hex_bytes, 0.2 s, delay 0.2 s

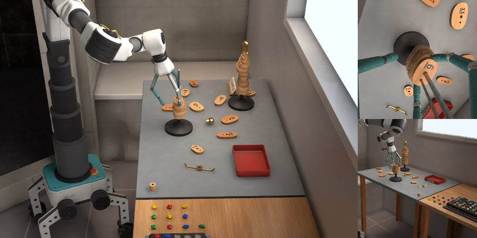R -18 1140 1911, 27 96 1, 96 -27 0, 74, tips 0 -49 199, 36 18 200, -35 19 199. Base. Camera 1285, 0 54 84, 100 0 0

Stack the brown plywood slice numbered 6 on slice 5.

8017F5809800800800A9A8008008008E782483170B82082E800800800
